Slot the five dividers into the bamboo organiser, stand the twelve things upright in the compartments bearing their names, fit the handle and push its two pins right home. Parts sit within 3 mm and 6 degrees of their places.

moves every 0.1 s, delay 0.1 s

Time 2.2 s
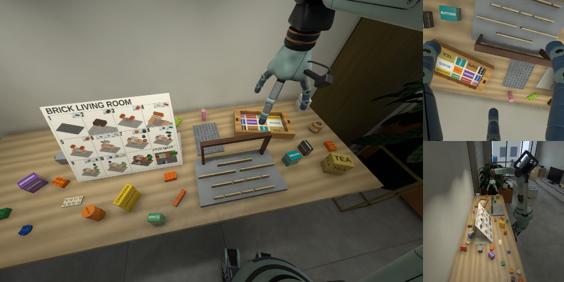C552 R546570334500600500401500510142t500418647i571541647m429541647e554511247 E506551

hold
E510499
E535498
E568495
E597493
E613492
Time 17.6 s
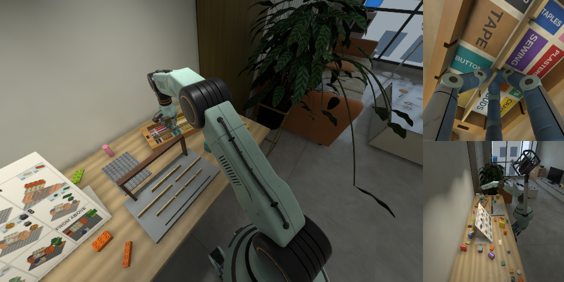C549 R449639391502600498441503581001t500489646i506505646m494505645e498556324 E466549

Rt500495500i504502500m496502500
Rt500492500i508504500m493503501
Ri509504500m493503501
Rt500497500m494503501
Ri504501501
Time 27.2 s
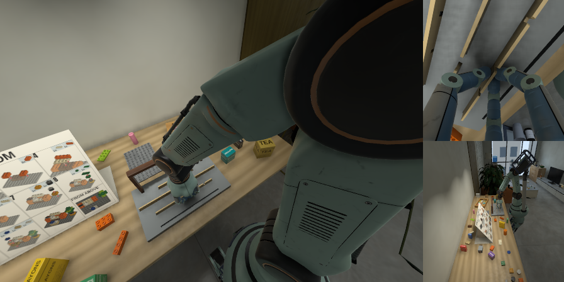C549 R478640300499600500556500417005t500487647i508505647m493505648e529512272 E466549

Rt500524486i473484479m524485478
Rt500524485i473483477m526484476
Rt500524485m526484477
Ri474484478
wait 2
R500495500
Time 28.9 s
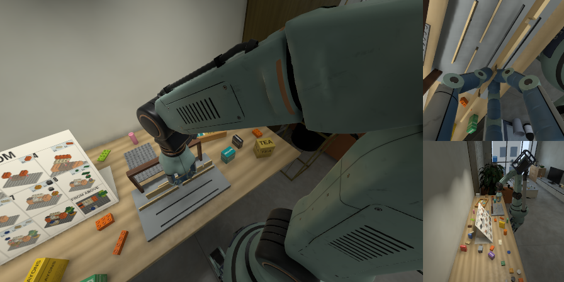C549 R477609305499600500556501417000t500490646i505504646m495504646e544509262 E466549

R499482521500527499500
R499488521500532500500
R500490522501533500500
R500492523501533500500
R499494525500533499500
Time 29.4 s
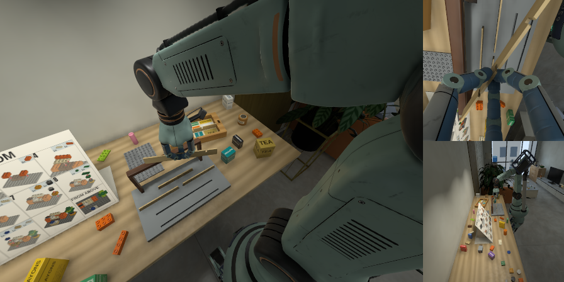C549 R477598317499600501513501401000t500490646i505504646m495504646e541509264 E466549

R499496526500532499500
R499497528501533500500
R500498529501532500500
R500500531501532499500
R499502532501532499500
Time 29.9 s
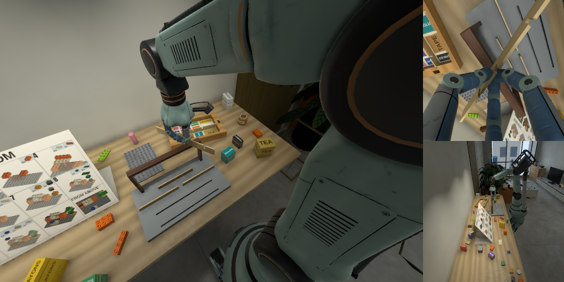C549 R477595332500600501452501413000t500490646i505504646m495504646e534511270 E466549

R499503534501533500500
R499503533501533500500
R500502533501533499500
R499502533501532499500
R499503533501532500500
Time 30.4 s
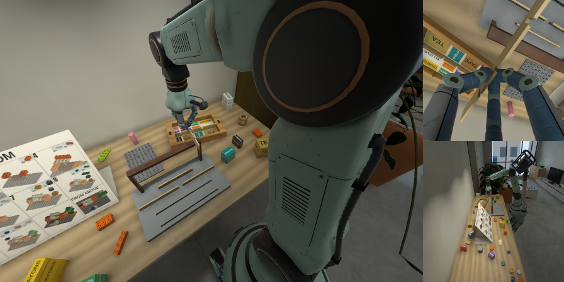C549 R477597351502600501409502458000t500490646i505504646m495504646e526515282 E466549

R499503533501533500500
R500502533501533499500
R500503534500533499500
R500504534500532500500
R499505533501533500500
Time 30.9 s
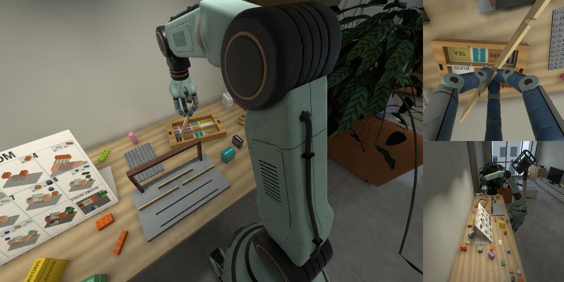C549 R477598369503600499402504519000t500490646i505504646m495504646e520522297 E466549

R499505530501533500500
R500507527500532500500
R500510526500532500500
R500512524500533499500
R500514522500531499500
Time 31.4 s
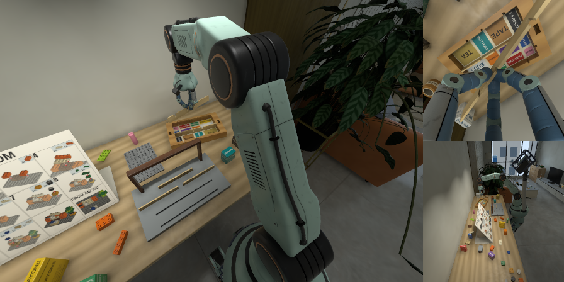C549 R476602385502600497432504573000t500490646i505504646m495504646e515532311 E466549

R499522522501525500500
R499530523501517500500
R500539520500509500500
R500544515
R500537508
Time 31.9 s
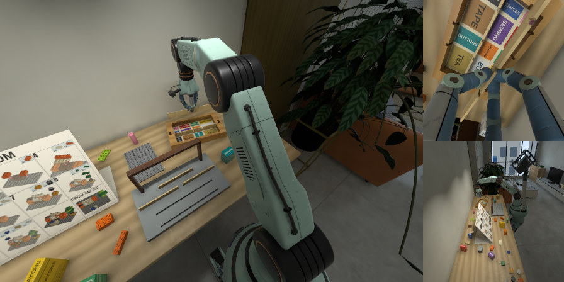C549 R476616397502600495467505594000t500490646i505504646m495504646e512544322 E466549

R500526503
R500513500
hold
R500500500501500500500
hold
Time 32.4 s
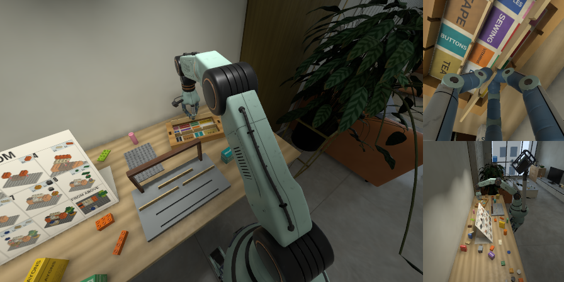C549 R476628400502600496466505594000t500490646i505504646m495504646e511548325 E466549

hold
R499505500501499501500
R499511500501499502500
R500510499
R500505500
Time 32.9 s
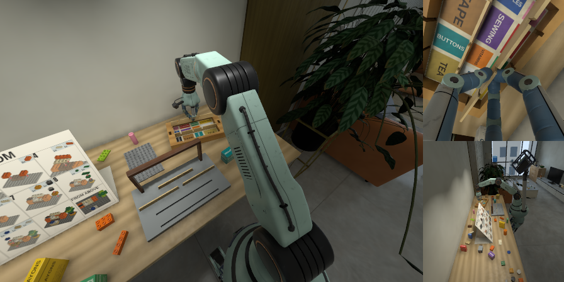C549 R476630400500600497466503594000t500490646i505504646m495504646e512547325 E466549

R500503500
R500503500
R501503500
R501502501
R501503501501500499500
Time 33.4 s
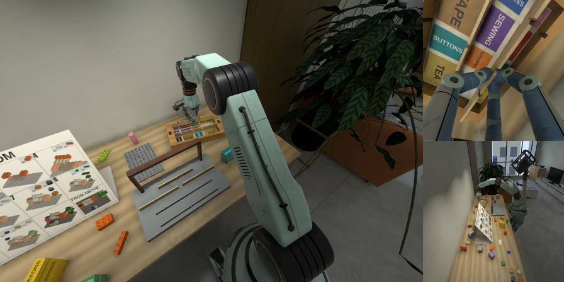C549 R476633400500600497466503594000t500490646i505504646m495504646e512547325 E466549

R500504500
hold
hold
hold
R500504500
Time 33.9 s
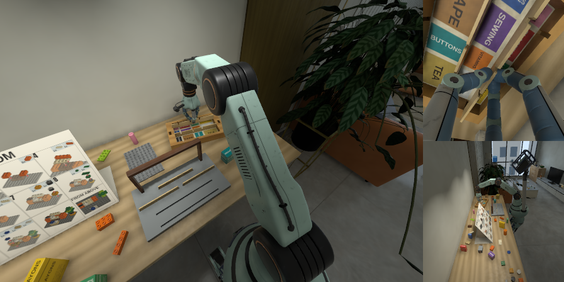C549 R476634400501600498466502594000t500490646i505504646m495504646e511548325 E466549

R500509500499500501500
R500511500
R500509500499500501500
R500507500
R500506500
